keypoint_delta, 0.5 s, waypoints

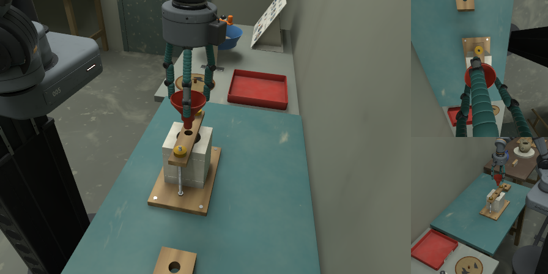R -22 339 543, 0 100 -1, -88 -1 -48, 76. Base. Camera 628, 3 63 77, 100 -5 0

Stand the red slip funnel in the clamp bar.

R500541540493500496508500504
